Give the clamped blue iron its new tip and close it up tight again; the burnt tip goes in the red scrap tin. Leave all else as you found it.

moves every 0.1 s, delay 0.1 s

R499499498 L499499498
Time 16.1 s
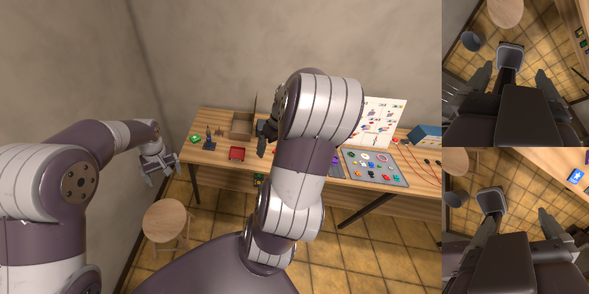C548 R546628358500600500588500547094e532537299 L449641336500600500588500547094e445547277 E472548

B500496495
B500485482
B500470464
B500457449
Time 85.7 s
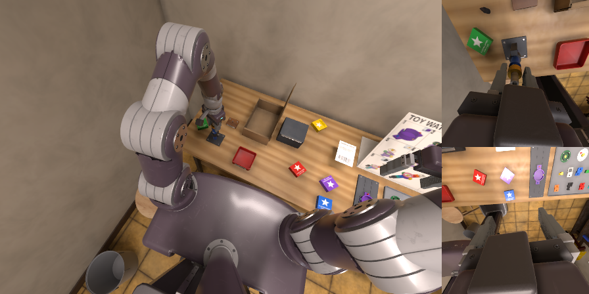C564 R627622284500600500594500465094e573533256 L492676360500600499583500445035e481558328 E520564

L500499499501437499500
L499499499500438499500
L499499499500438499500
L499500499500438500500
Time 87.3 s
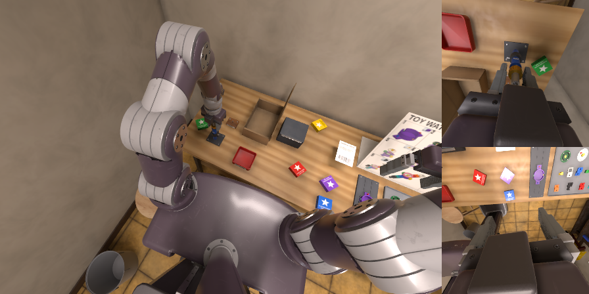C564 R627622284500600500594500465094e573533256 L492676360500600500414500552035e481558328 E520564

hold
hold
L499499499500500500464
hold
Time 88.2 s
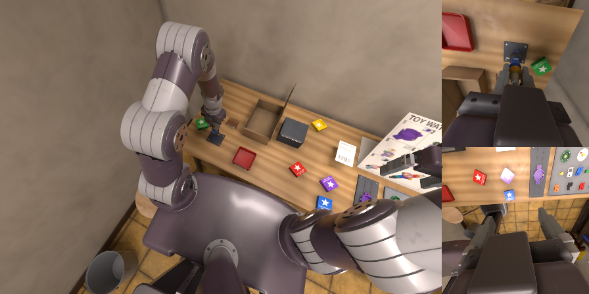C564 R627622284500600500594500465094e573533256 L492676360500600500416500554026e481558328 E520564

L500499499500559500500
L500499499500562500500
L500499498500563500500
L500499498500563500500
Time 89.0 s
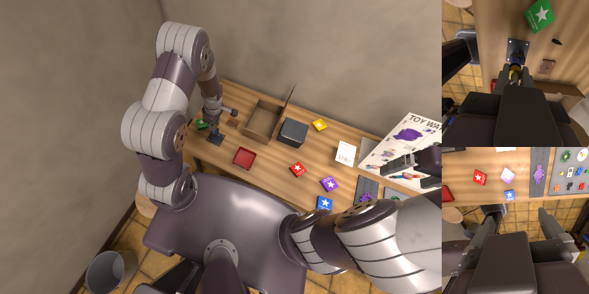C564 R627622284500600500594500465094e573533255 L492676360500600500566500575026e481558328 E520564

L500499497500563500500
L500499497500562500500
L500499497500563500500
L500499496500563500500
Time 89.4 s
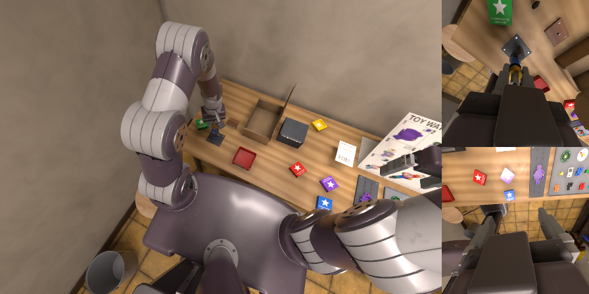C564 R627622284500600500594500465094e572533255 L492677360500600500600500496026e481558328 E520564

L499499497500563501500
L499499497500563501500
L499499497500563501500
L499499497500563501500
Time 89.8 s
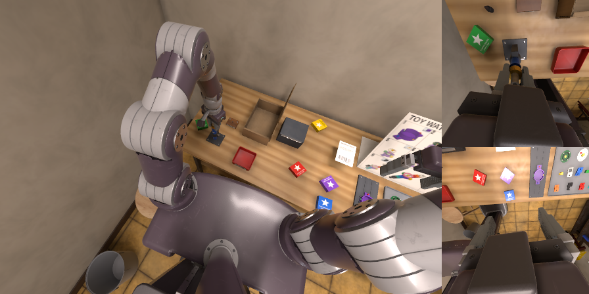C564 R627622284500600500594500465094e572533255 L492677360501600500559500419026e481558328 E520564

L498499497500563501500
L498499497500563501500
L498499498500563501500
L498499498500563501500
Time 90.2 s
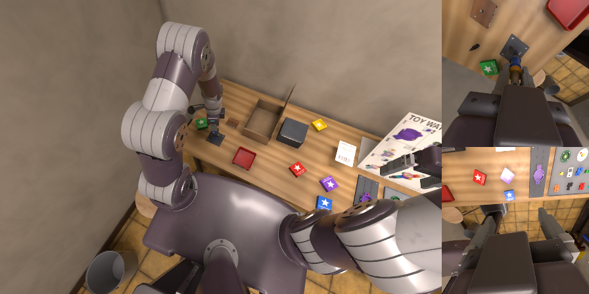C564 R627622284500600500594500465094e572533255 L492677360500600500474500403026e481558328 E520564

L498499498500563500500
L498499498500563500500
L499499499500563501500
L499499499500562500500e499502496
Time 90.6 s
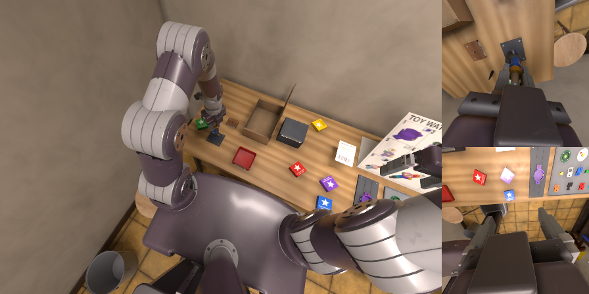C564 R627622284500600500594500465094e572533255 L491677360500600500408500460026e481558328 E520564

L499499499500543500500
L499499499501519500500
hold
hold
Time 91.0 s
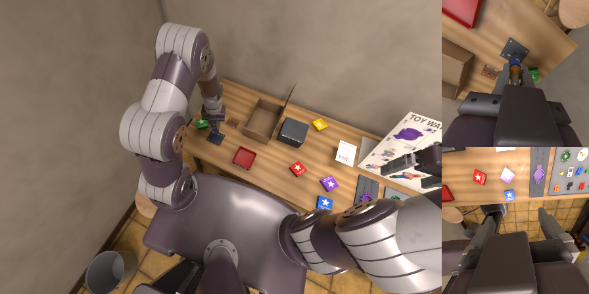C564 R627621284500600500594500465094e572532256 L492676360500600500400500509026e481558327 E520564

L499499499500499500510
L499499499500499500509
L499499499500498500500
L500499499500480500500
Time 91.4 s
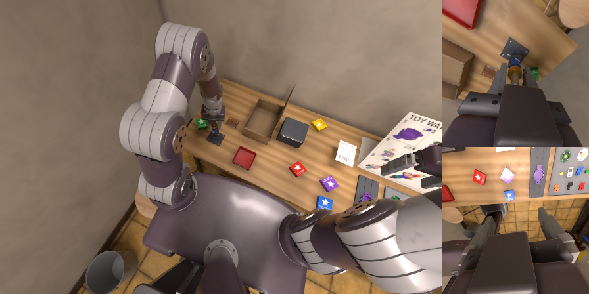C564 R627621284500600500594500465094e572532256 L491676360500600500400500508035e481558327 E520564

L500499499500456500500
L499499499500442500500
L499499499500439500500
L499499500500438500500
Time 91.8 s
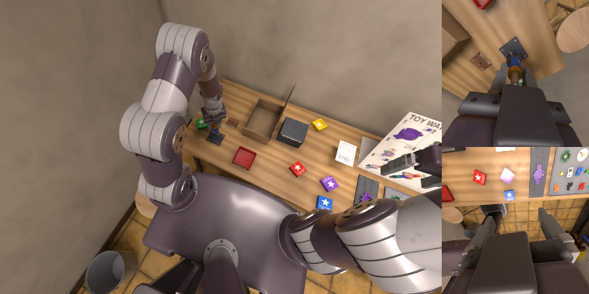C564 R627621284500600500594500465094e572532256 L491676360500600500414500448035e481558327 E520564

L499500500500438500500
L499500499500437500500
L500499499500438500500
L500499499500437500500
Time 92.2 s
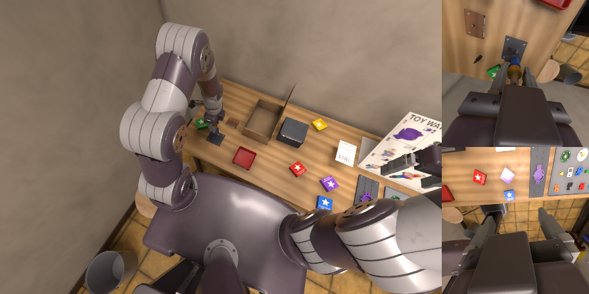C564 R627621284500600500594500465094e572532256 L491676360500600500487500401035e481558328 E520564

L499499499500437500500
L499499499500438500500
L499499499500438500500
L499499499500437500500
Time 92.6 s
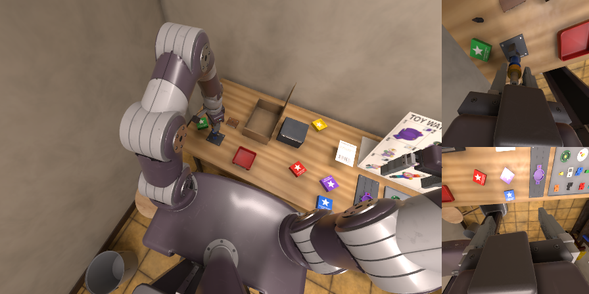C564 R627621284500600500594500465094e572532256 L492676360500600499569500428035e481558328 E520564

L499500499500438500500
L500500499500438499500
L500499499501438499500
L499499499500437500500
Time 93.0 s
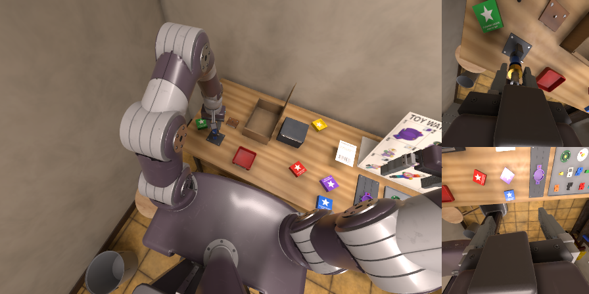C564 R627621284500600500594500465094e572532256 L492676360500600499600500509035e480558328 E520564

L499499499500438500500
L499499500500438500500
L500499500500438500500
L499499499500437499500
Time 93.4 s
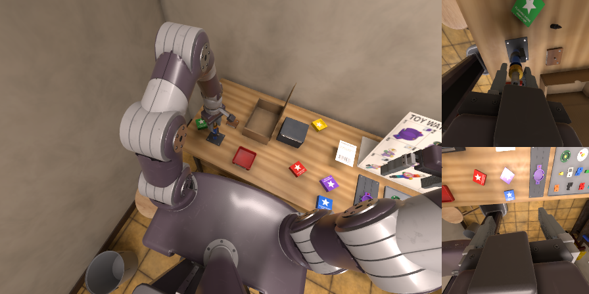C564 R627621284500600500594500465094e572532256 L492676360500600500555500583035e481558328 E520564

L499499499501438499500
L499499499500438500500
L500500499500438500500
L500500499500437500500
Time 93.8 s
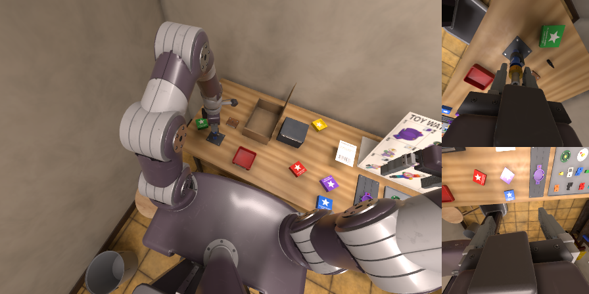C564 R627621284500600500594500465094e572532256 L492676360500600500470500595035e481558328 E520564

L499499499500439500500
L499499499500458500500
L499499499500482500500
hold
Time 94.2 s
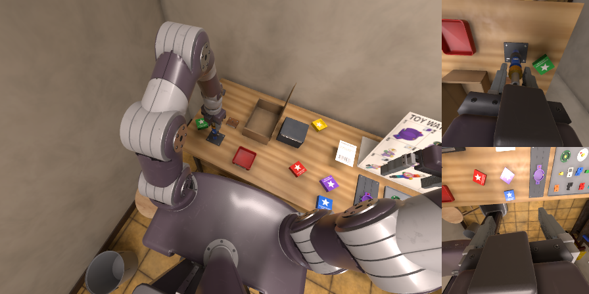C564 R627621284500600500594500465094e572532256 L492676360500600500415500552035e481558328 E520564

hold
L499499499501500500464
hold
L500500499
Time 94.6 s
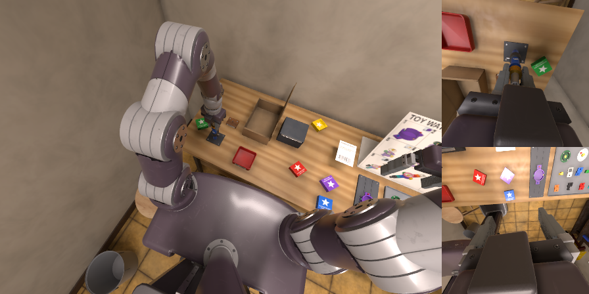C564 R627621284500600500594500465094e573532255 L492676360500600501414500552026e481557327 E520564

hold
L500500499500509500500
L500500499500532500500
L500500499500553500500
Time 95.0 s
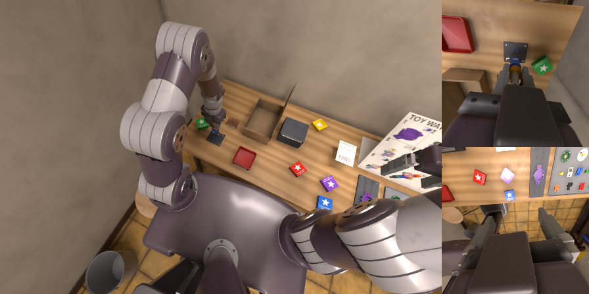C564 R627621284500600500594500465094e573532256 L492676360500600501425500566026e481557328 E520564

L500500499500562500500
L500500498500563500500
L500500498500563500500
L501500498500563500500
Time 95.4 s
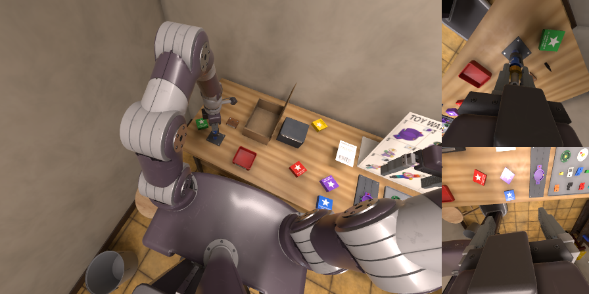C564 R627621284500600500594500465094e573532255 L492676360501600500504500600026e481557328 E520564

L501500498500564500500
L501500497500564500500
L500500497500563501500
L500500497500563500500
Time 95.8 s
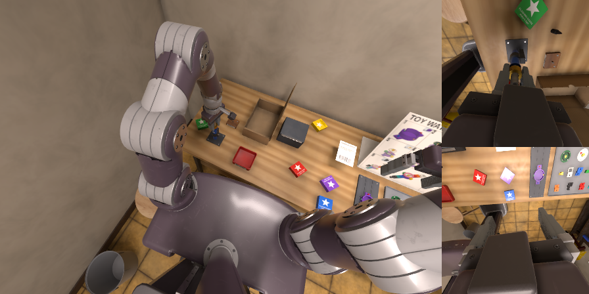C564 R627621284500600500594500465094e573532255 L492676360500600500581500559026e481558328 E520564

L500500497500564500500
L500500496500564500500
L500500496500563500500
L499500496500563500500
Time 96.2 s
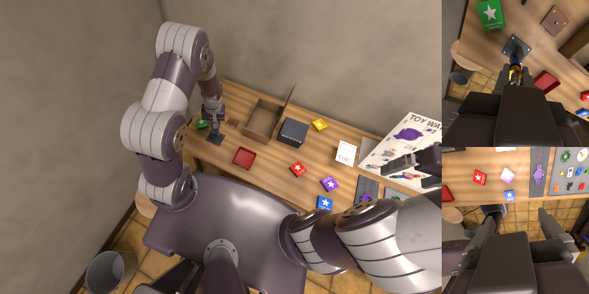C564 R627621284500600500594500465094e572532255 L492676360500600500596500473026e481558327 E520564

L499500496500563501500
L499500497500563501500
L499500497500563501500
L498500497500563501500
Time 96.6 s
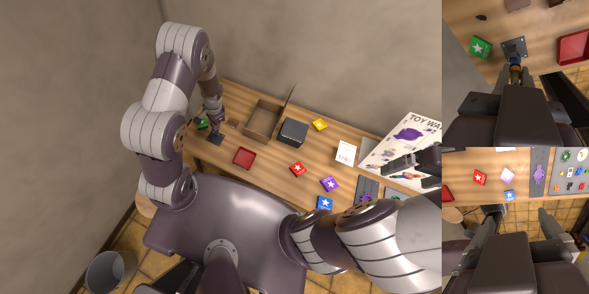C564 R627621284500600500594500465094e572532255 L492676360500600500540500408026e481558328 E520564

L498500497500563501500
L498500497500563501500
L498500498500564501500
L498500498500563501500
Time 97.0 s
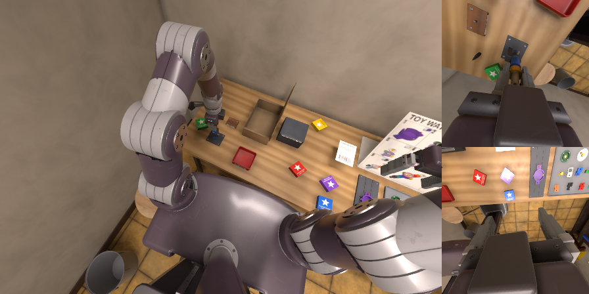C564 R627621284500600500594500465094e572532255 L492676360500600500453500412026e481558328 E520564

L498500498501563501500
L498500499501564500500
L499500499500564500500
L499500499500554500500
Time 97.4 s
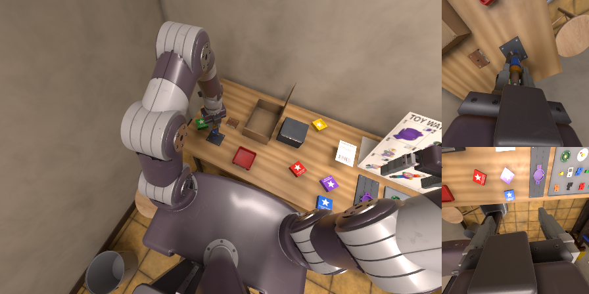C564 R627621284500600500594500465094e572532256 L491676360500600500402500482026e481558328 E520564

L499499499500531500500
hold
hold
hold
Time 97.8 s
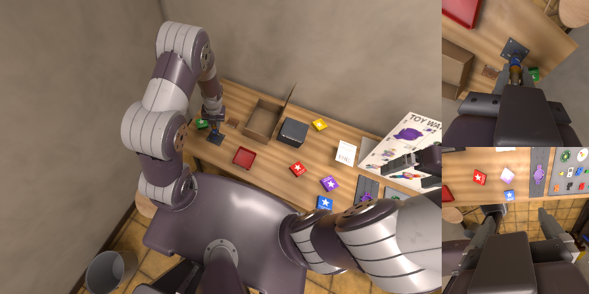C564 R627621284500600500594500465094e572532256 L491676360500600500400500509026e481558328 E520564

L499499499500500500510
L499499499500500500509
hold
hold
L500500500500491500500
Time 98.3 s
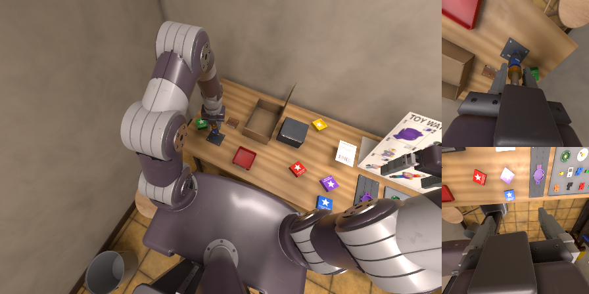C564 R627621284500600500594500465094e572532256 L491676360500600500400500509035e481558328 E520564

L500500499500468500500
L499499499500447500500
L499499499500439500500
L499499499500438500500
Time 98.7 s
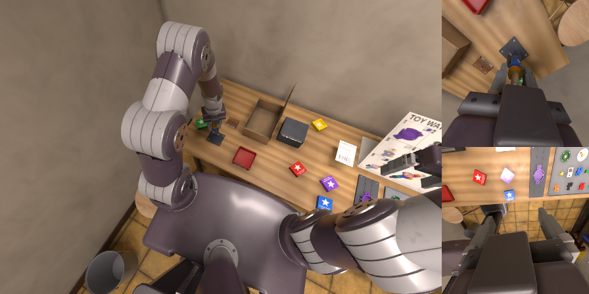C564 R627621284500600500594500465094e572532256 L491676360500600500409500458035e481558328 E520564

L499499499500437500500
L499499499500437500500
L499499499500438500500
L500500499500438500500
